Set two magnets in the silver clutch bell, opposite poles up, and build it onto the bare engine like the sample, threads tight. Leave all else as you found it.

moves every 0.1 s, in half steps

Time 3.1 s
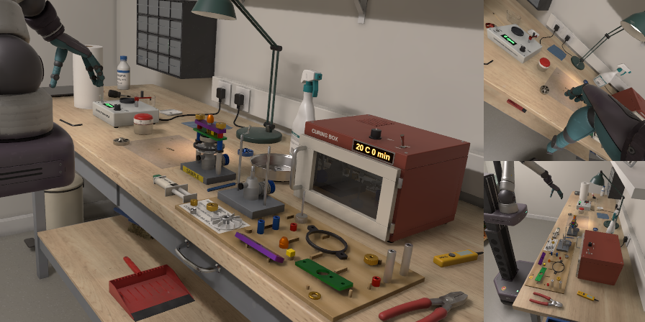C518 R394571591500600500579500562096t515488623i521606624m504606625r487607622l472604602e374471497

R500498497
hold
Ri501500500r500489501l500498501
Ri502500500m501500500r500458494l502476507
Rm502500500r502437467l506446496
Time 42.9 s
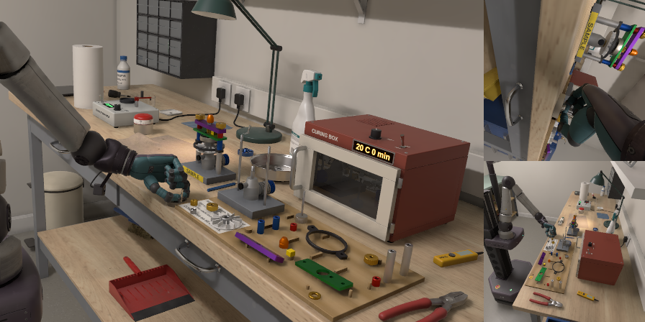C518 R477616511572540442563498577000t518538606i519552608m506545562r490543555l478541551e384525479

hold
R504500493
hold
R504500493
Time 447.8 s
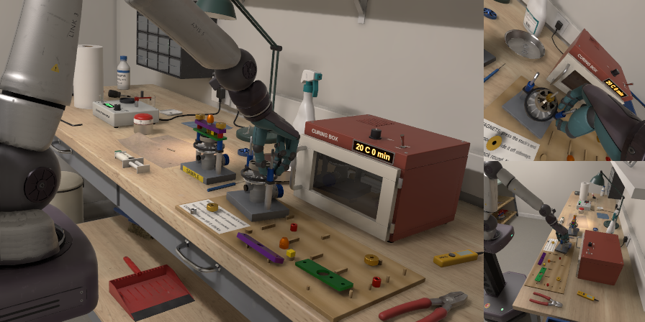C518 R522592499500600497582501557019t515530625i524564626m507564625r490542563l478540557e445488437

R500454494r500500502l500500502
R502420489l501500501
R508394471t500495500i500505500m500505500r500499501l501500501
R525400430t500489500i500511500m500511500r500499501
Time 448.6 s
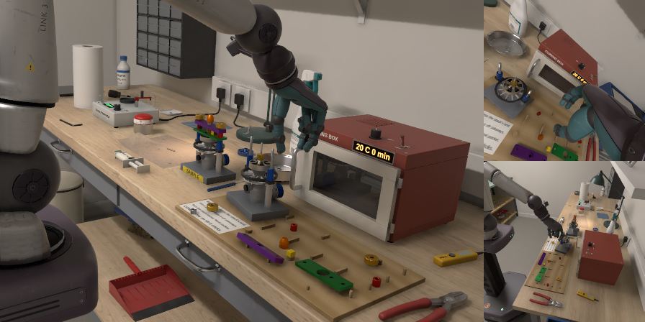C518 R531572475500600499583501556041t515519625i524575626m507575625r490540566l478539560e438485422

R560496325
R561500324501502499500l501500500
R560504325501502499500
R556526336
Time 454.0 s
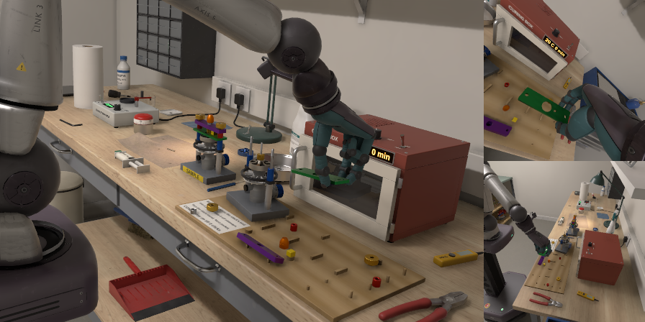C518 R543575448503600493586501552027t514526624i524567626m507568625r490542556l478541551e441485422

R450492661507510501500
R450496664507510501500
R450498664509510503500
R451498654509508503500e495508555
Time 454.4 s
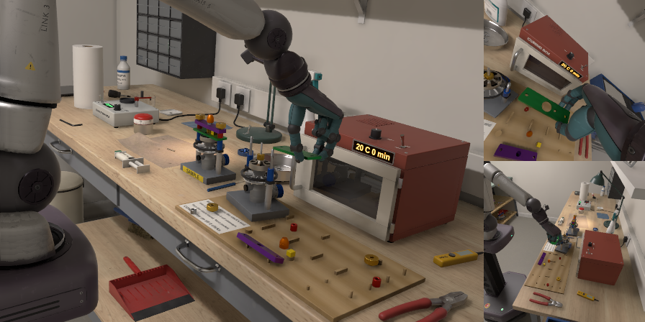C518 R536574474502600496588500547027t514526624i524567626m507568625r490542556l478541551e439485426

R454500643506508503500e493510560
R461500617506508503500
R469502592
R478506562
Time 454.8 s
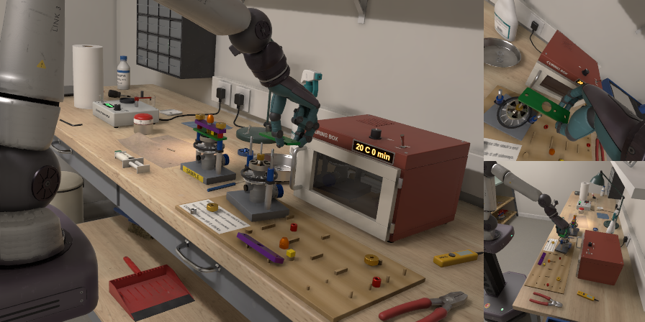C518 R530574493500600499590500544027t514526624i524567626m507568625r490542556l478541551e438487435

R486512539503502500500
R492510520
Rt503517496i498490497r500501499
R499502501
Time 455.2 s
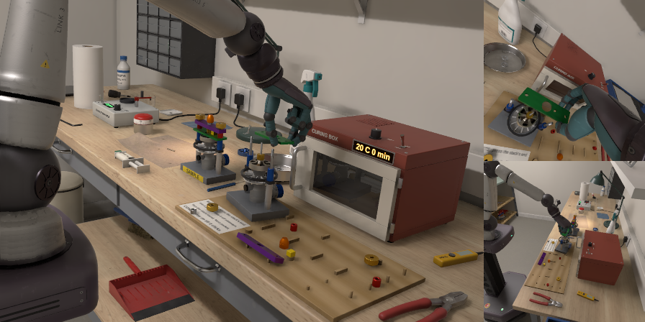C518 R527576500500600500590500543027t514526624i524567626m507568625r490542556l478541551e438488438

hold
hold
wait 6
R500498494
hold
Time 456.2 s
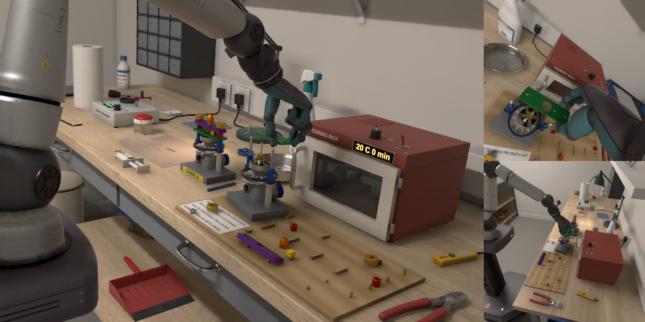C518 R528576500500600500590500543027t515525624i524567626m507567625r490543556l478541551e438488438

hold
hold
hold
R490500499503500503500
R477502501506500503500
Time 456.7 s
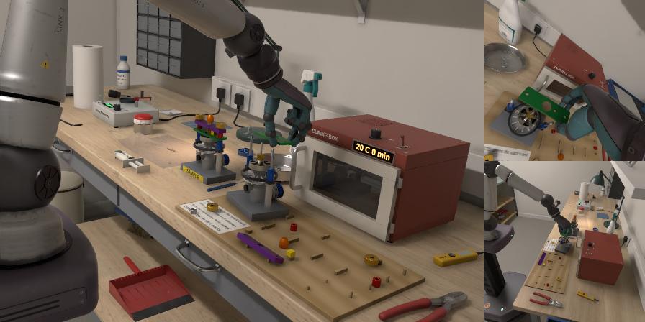C518 R527576500499600501590500543027t515525624i524567626m507567625r490543556l478541551e438488438

R469504501509500503500
R466506501510500504500
R473510499t501517495
R484510499
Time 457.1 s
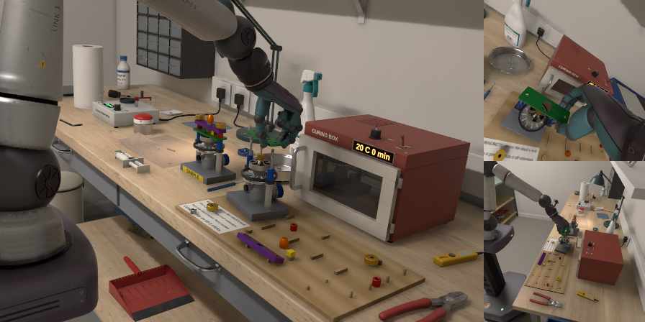C518 R522577501498600505590500543027t515525624i524567626m507567625r490543556l478541551e437487435

R493510499
hold
hold
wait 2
R499504499
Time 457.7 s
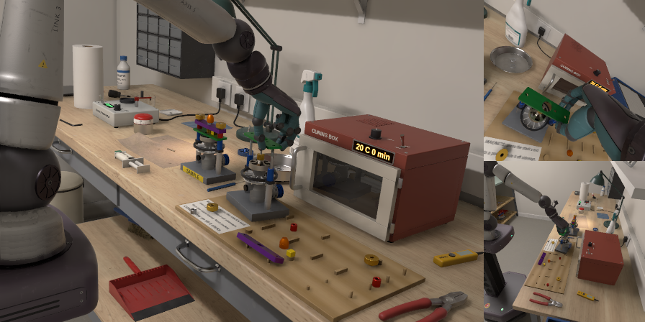C518 R522579501497600506590500543027t514525624i524567626m507567625r490543556l478541551e437487436

R499510499
hold
hold
hold
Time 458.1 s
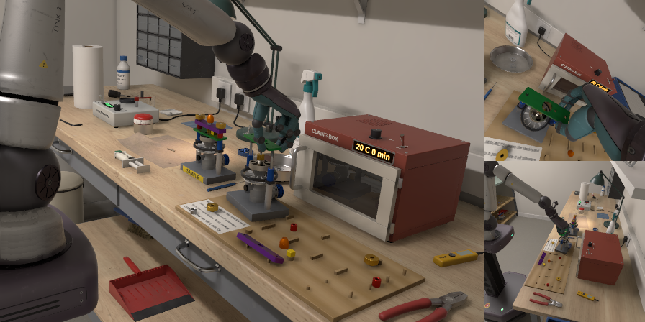C518 R522580501498600506590500543027t514525624i524567626m507567625r490543556l478541551e437487436

R497506497
R497510497
hold
R500504497t501507498i500496499m500496499
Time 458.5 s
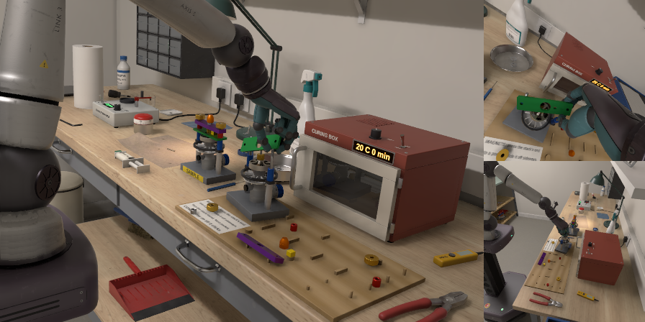C518 R521581501497600506590500543004t516540620i522558623m506561623r490543556l478541551e437487437

Rt501504500
Ri500497500
Rt500501500
Rt500497501i500499500m500500501
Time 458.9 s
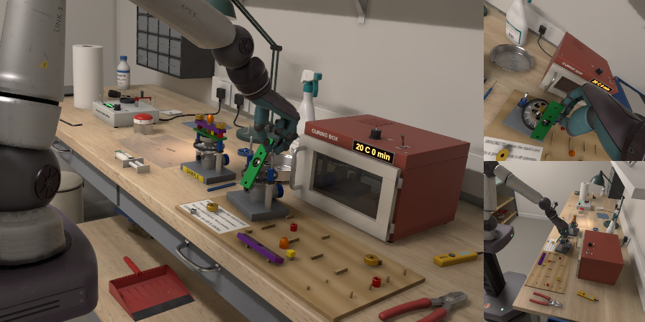C518 R522581501497600506590500543001t516542621i523557624m506558622r490543556l478541551e437487437

Rt500496502m500501502
Ri500500501
Rt500501500i500499500m500499500
Rt499495502i501503501m500501501r500499502l501499502
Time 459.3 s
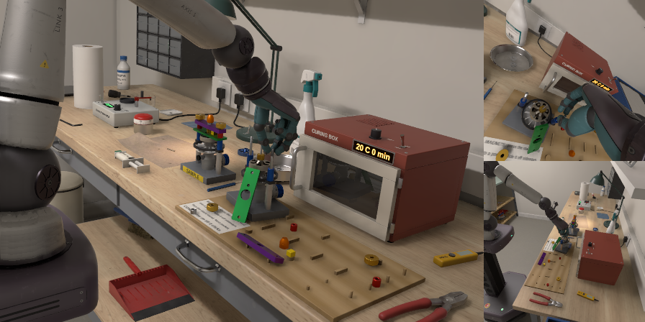C518 R522581501497600506590500543004t516539622i523557624m506559624r490543556l478541551e437487437

Rt499499502i501499501m500497501r500497510l501498509
Rl501498508
Rt500503500i500496500m500496500
Rt500504500i500495500m500495500
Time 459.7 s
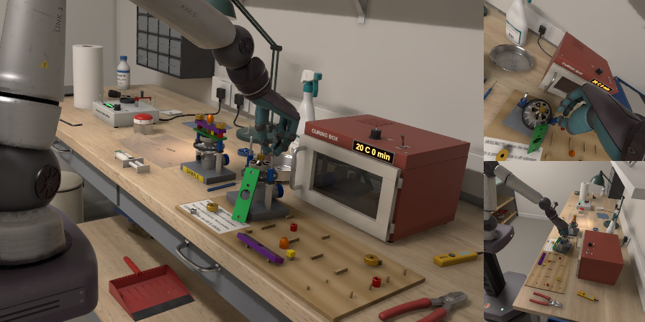C518 R522581501497600506590500543004t515537624i524556625m506556625r490540565l479539559e437487437

Rt500500501i500499500m500501500
R500490497t500491500i500510500m500510499
R498478496t500495500i500507500m500507499
R500466497t500488500i500513500m500512500
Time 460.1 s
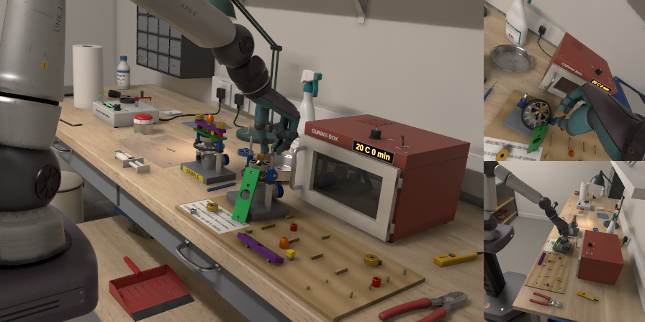C518 R522581501497600506590500543011t515534625i524559625m506561625r490540566l479539559e437487436

R500460497t500487500i500513500m500511500
R500450497m500509500
R500440497
R498440496
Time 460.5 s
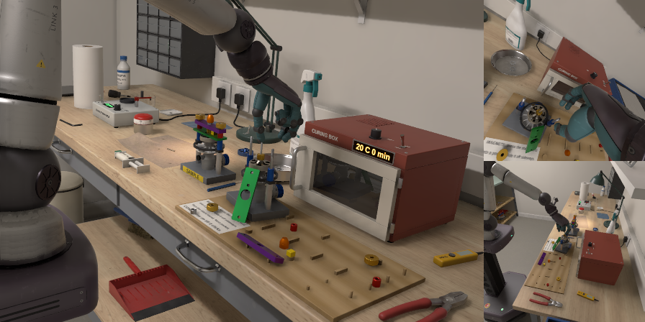C518 R522573501497600506590500543037t515521624i524573625m506573625r490540566l479539559e436486433

R498448496
R498466496
R500480497
hold
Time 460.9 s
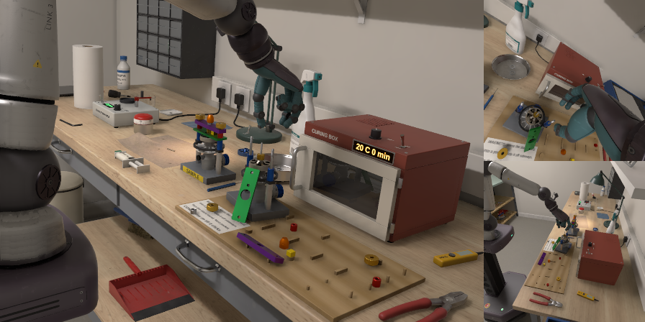C518 R522566501497600506590500543038t515520624i524573625m506574625r490540566l479539559e434486431

hold
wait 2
R501498496
R507496493497496494500
R517492488494490486500
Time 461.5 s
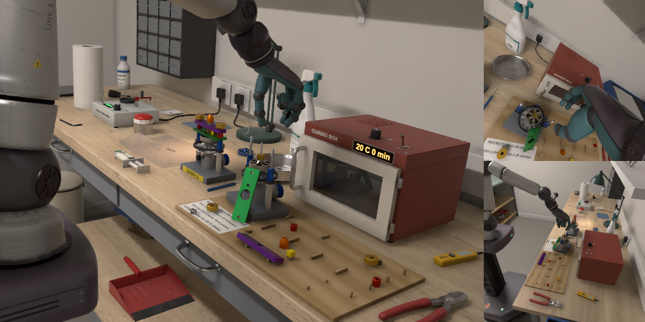C518 R522566501498600505590500543038t515520624i524573625m506574625r490540566l479539559e434486431

R529486484489480473500
R542478479485472464500
R553468476479464453500
R560458474473454441500
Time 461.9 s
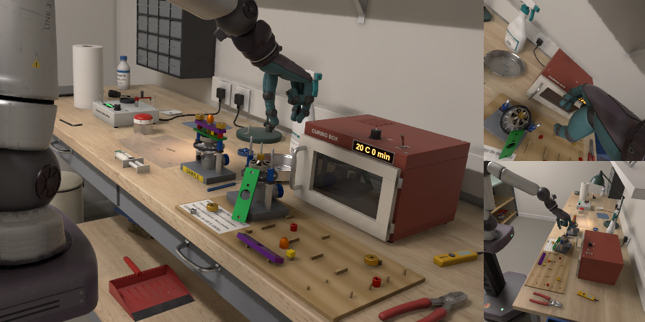C518 R529563498515599498583488555038t515520624i524573625m506574625r490540566l479539559e434485429

R561448475467446430500e501496473
R559440481461436422500e500496467
R551430490453428415500e498496468
R538424500448422410500
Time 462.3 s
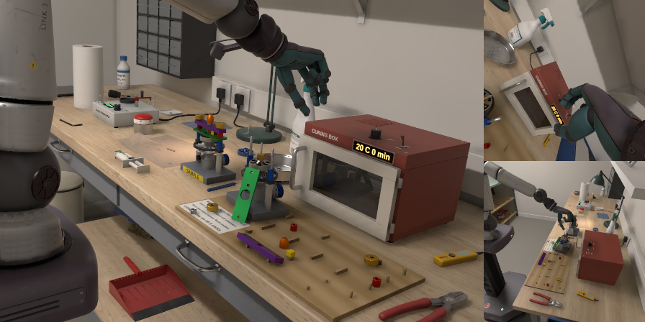C518 R540554495554583491552475582038t515520624i524573625m506574625r490540566l479539559e434485425

R524434509449420411500
R510460512455420419500
R496488516464422433500
R481510515473424447500
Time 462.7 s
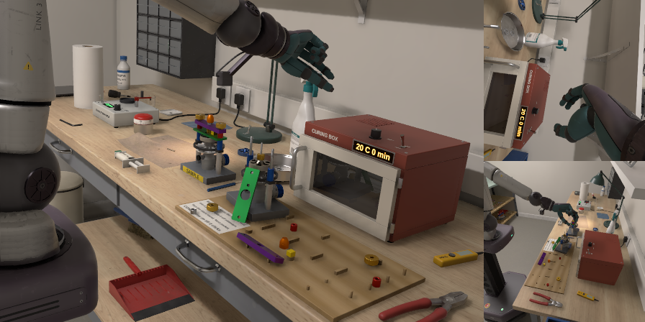C518 R545545497587549505502486599038t515520624i524573625m506574625r490540566l479539559e434484422

R465526514479426461500
R449538507485426472500
R435548499487426482500
R422556487488428492500
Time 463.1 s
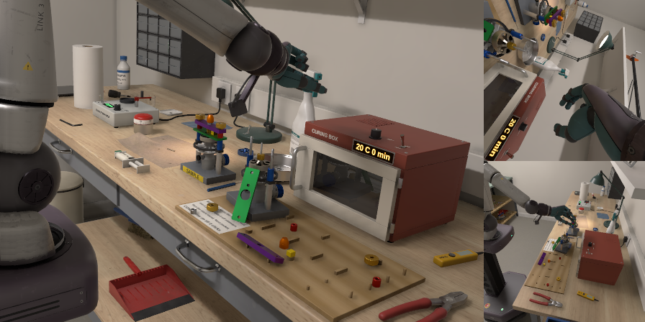C518 R538549501587534537461500592038t515520624i524573625m506574625r490540566l479539559e437485423

R412560477487430499500
R408558469489434506500
R407556462489438509500
R411550458491446513500
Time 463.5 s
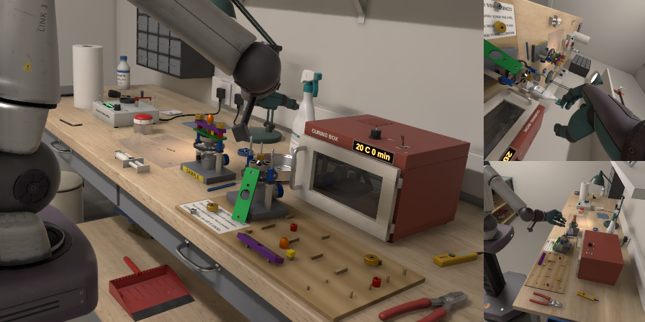C518 R523558498567537564430505571038t515520624i524573625m506574625r490540566l479539559e440485424

R418542456492452514500
R428532460493460516500
R441524464495468514500e514502497
R457516473498478511500e511500494
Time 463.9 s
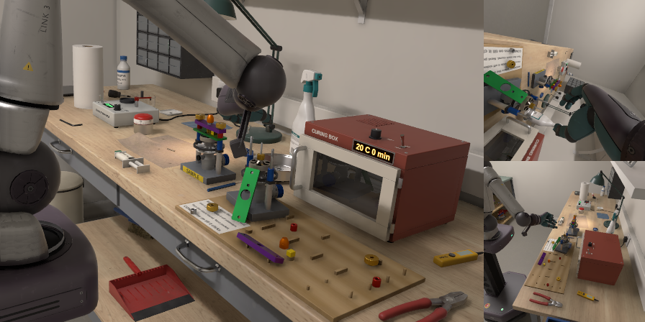C518 R510565492548544576415502552038t515520624i524573625m506574625r490540566l479539559e442486424

R471510481499486507500
hold
hold
hold
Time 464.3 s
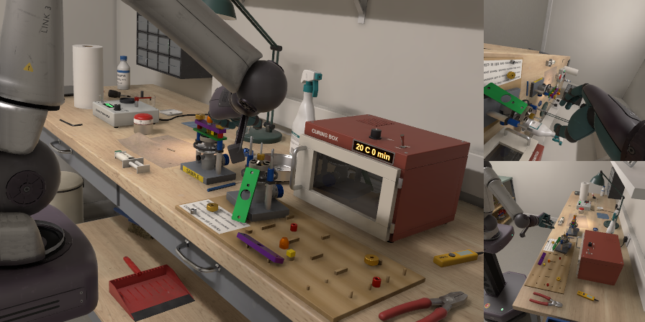C518 R506566490542546579412500547038t515520624i524573625m506574625r490540566l479539559e443486424

hold
R500520497
R500544497
R499578499
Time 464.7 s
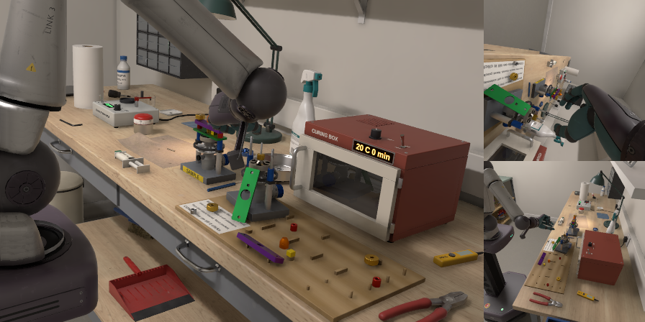C518 R507570490541546579412500547038t515520624i524573625m506574625r490540566l479539559e445486425

R500602500
R501606501
R503596506499500501500
R504576507
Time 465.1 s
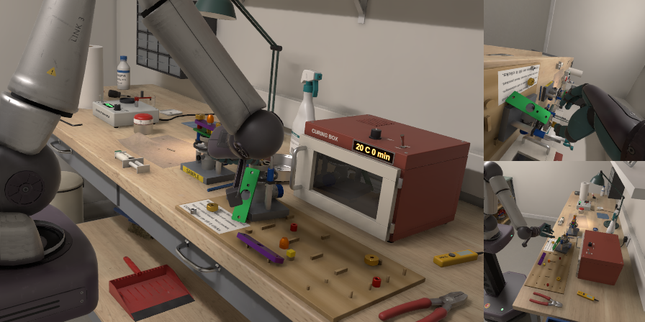C518 R507585491541546579412499547038t515520624i524573625m506574625r490540566l479539559e456490432

R505558510
R503536506
hold
R500506500
